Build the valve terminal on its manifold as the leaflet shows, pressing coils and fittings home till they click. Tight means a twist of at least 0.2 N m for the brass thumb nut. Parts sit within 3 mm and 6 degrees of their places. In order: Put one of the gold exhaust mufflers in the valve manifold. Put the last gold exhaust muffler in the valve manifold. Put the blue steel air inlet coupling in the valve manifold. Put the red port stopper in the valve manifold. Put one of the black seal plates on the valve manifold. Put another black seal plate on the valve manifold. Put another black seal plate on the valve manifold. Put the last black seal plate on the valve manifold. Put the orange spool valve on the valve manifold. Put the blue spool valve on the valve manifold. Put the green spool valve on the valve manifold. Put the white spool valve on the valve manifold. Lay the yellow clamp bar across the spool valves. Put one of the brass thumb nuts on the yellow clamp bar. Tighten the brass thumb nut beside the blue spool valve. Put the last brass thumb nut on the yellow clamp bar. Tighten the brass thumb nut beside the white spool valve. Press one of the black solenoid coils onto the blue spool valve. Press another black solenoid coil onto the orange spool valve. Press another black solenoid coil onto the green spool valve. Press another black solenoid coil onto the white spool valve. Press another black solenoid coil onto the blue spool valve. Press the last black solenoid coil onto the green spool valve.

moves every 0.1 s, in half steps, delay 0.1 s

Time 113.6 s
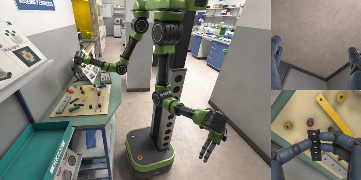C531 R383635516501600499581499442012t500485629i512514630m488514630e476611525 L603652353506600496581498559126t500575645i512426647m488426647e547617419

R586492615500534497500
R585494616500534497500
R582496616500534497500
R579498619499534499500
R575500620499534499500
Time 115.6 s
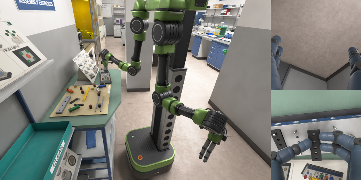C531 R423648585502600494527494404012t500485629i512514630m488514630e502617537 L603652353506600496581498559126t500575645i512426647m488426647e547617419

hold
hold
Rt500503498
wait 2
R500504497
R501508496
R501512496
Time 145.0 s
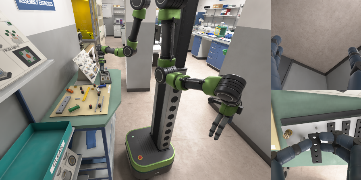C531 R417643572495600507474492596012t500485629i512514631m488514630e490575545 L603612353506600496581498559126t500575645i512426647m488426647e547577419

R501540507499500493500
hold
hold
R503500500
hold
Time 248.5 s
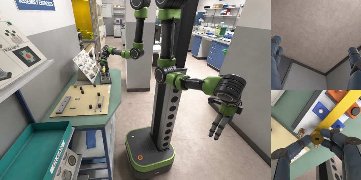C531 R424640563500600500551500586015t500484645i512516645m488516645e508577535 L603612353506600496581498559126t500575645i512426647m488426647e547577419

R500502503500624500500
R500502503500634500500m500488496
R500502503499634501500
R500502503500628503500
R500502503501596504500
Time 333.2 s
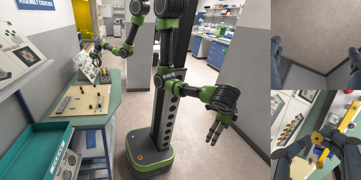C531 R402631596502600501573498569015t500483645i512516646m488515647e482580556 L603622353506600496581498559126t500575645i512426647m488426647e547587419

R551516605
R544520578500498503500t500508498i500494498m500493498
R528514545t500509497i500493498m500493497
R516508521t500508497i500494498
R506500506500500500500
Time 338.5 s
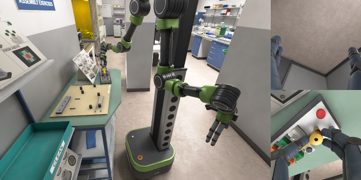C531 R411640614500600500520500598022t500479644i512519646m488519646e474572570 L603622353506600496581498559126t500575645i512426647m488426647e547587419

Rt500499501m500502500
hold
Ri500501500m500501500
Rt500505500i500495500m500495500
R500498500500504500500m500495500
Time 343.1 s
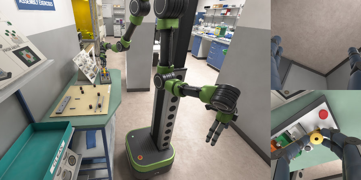C531 R411639614500600500519500598019t500481646i512517647m488517646e474571570 L603622353506600496581498559126t500575645i512426647m488426647e547587419

R501498499501568501500t500511496i500493497m500493498
R501498499501600501500t500518493i500488495m500489496
R501498499500620503500t500519492i500487495m500487495
R501498501500626503500i500486495m500487495
R501496501500628503500
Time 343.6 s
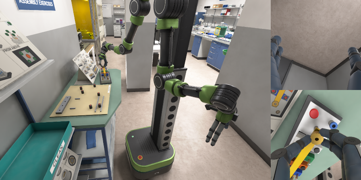C531 R410640614501600501575499566014t500484644i512515646m488515646e483578563 L603622353506600496581498559126t500575645i512426647m488426647e547587419

R503496503500628503500
R504496501500630503500
R504496501500630503500
R503498500500630503500
R503496500503606503500
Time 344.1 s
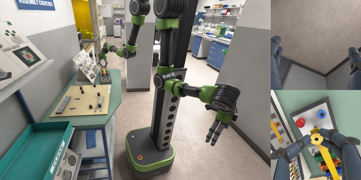C531 R411640614501600499598499478014t500483644i512514646m488515646e490583552 L603622353506600496581498559126t500575645i512426647m488426647e547587419

R503496500503566503500
hold
hold
hold
hold
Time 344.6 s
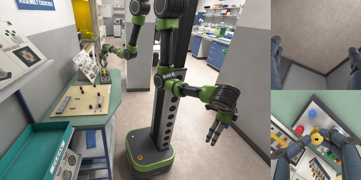C531 R411640615499600500587500451014t500483644i512514646m488515646e492584550 L603622353506600496581498559126t500575645i512426647m488426647e547587419

R503496500501498501500t500513495i500490496m500490496
R503496500500488500500t500505499i500497499m500497499
R503496500500452500500t500499500i500501500m500501500
R503498500501414499500t500498500i500502500m500502500
R501498499500386500500t500497499i500503500m500503500
R501498499500374500500m500503500
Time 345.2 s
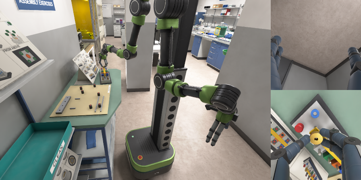C531 R411640614501600500598500480019t500480645i512516646m488517646e490583553 L603622353506600496581498559126t500575645i512426647m488426647e547587419

R501498499499370501500i500502500
R501498499499370501500
R500498500499370501500
R501498499499370501500
R501498499497370500500
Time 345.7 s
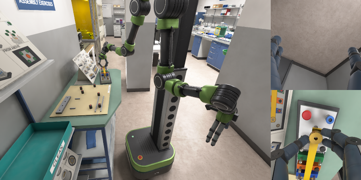C531 R411640614500600501574499567023t500479644i512518646m488519646e482577564 L603622353506600496581498559126t500575645i512426647m488426647e547587419

R501496499497376500500
R501496499499412499500t500501501i500502500m500501500
R501496499499452499500t500500501
Ri500502500
Rt500499500m500501500
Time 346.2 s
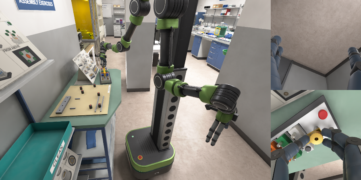C531 R411640614500600500517500599024t500479645i512520647m488520646e474571571 L603622353506600496581498559126t500575645i512426647m488426647e547587419

Rt500499500i500501500
hold
R503498500500502500500t500504500i500495500m500496500
R503498500500504500500i500495500
R503500500500508500500t500504500i500495500m500495500
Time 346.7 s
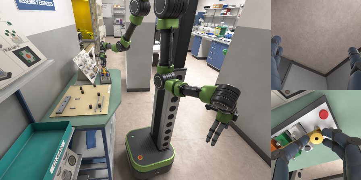C531 R411639614500600500517500599020t500480645i512518647m488518646e474571571 L603622353506600496581498559126t500575645i512426647m488426647e547587419

R501500499500508500500t500499500i500495500m500495500
R501500499500530500500t500503499i500497499m500498499
R501500499500566500500t500511496i500492497m500493497
R501500499500600500500t500518493i500488495m500488495
R501498499500620503500t500519492i500487495m500487495
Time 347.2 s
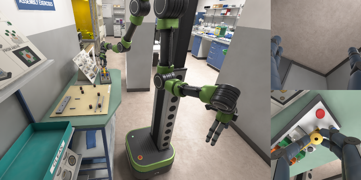C531 R411640614501600500547499588015t500483645i512515646m488515646e478575567 L603622353506600496581498559126t500575645i512426647m488426647e547587419

R503496500500626503500i500487495
R501496501500630503500
R501496501500630503500
R503496500500630503500
R504496501501628501500
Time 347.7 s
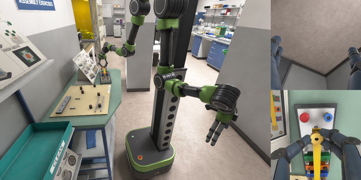C531 R410640614501600499599499515014t500483644i512515646m488515646e488582556 L603622353506600496581498559126t500575645i512426647m488426647e547587419

R504496501501628501500
R503496500503606503500
R503496500504566504500
R503496500503530503500
hold
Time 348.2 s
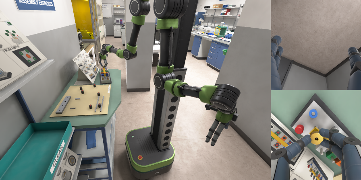C531 R411640615499600500588501452014t500483644i512514646m488515646e492584550 L603622353506600496581498559126t500575645i512426647m488426647e547587419

hold
hold
R503496500500498500500t500513495i500490496m500491497
R503496500500488500500t500504499i500497499m500497499
R503496500500454500500t500499500i500501500m500501500
R504498499500416500500t500498500i500502500m500502500
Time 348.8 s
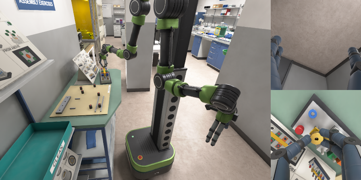C531 R411640614500600500589500455016t500482645i512515646m488515646e491584550 L603622353506600496581498559126t500575645i512426647m488426647e547587419

R503498500500386500500t500498500i500503500m500503500
R501498499500374500500
R501498499500370503500t500500499
R501498499500370503500
R501498499499370501500
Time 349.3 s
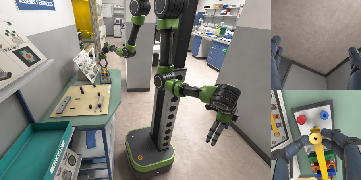C531 R411640614500600501594499534022t500479645i512518646m488518646e486580559 L603622353506600496581498559126t500575645i512426647m488426647e547587419

R500498500499370501500
R501498499499370499500
R501496499499376499500
R501496499499412499500t500501500i500501500m500501500
R501496499497452500500
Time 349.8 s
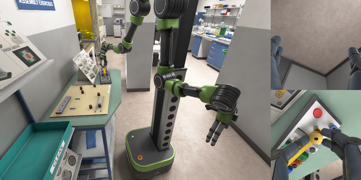C531 R411640614500600501529499596022t500479644i512519646m488518646e475572570 L603622353506600496581498559126t500575645i512426647m488426647e547587419

Rt500500501i500502500m500502500
Rt500499501
Rt500498501i500502500
Rm500501500
Rt500504500i500496500m500496500
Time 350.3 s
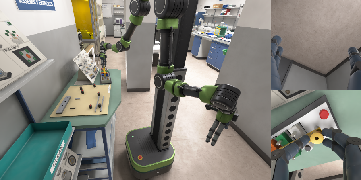C531 R411639614500600500516500599025t500478645i512521646m488520646e474571571 L603622353506600496581498559126t500575645i512426647m488426647e547587419

R501498499500504500500
R501498499500508500500t500505500
R501498499500508500500t500499500i500495500m500499500
R503498500500530500500t500503499i500497499m500498499
R501500501500566500500t500511496i500492497m500492498
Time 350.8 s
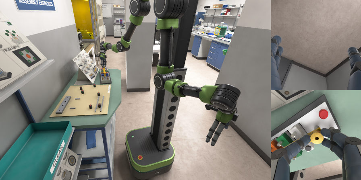C531 R411639614500600500523500597019t500481645i512517647m488518646e475572570 L603622353506600496581498559126t500575645i512426647m488426647e547587419

R501500499500600500500t500514494i500491496m500490496
R501498499500620500500t500511496i500494498m500493498
R503498500501628501500t500512495i500492497m500493497
R501498501500628503500t500513495i500490497m500491497
R501498501500628503500t500515494i500489496m500490497
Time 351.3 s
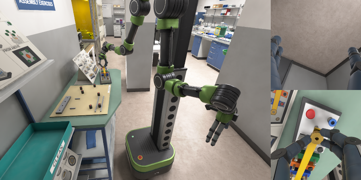C531 R410640614501600500586499550015t500483644i512516646m488515645e485580561 L603622353506600496581498559126t500575645i512426647m488426647e547587419

R504498501500628503500t500517493i500488495m500489496
R504496501501630501500
R504498501501630501500
R503496500503606503500
R503496500504566504500
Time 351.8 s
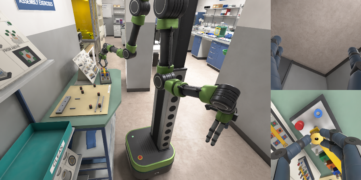C531 R410640614500600499593499463014t500483644i512515646m488515645e491584551 L602622353506600496581498559126t500575645i512426647m488426647e547587419

R503496500503530503500
hold
hold
hold
R503496500501498499500t500513495i500491497m500492497
R503496500500488500500t500504498i500497499m500497499
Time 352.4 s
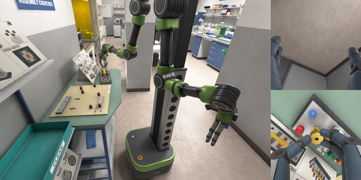C531 R410640615499600500587501451014t500484644i512515646m488515645e492584549 L603622353506600496581498559126t500575645i512426647m488426647e547587419

R504496499500454500500t500499500i500501500m500501500
R504498499500414500500t500498500i500502500m500502500
R504498499500386500500t500498500i500503500m500503500
R501498499500374500500
R501498499499370501500
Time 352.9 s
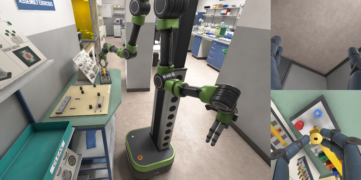C531 R411640614501600500600499497021t500479645i512518646m488517646e489582554 L603622353506600496581498559126t500575645i512426647m488426647e547587419

R501498499499370501500
R500498500499370501500
R500498500499370501500
R501498499499370501500
R501496499497376500500
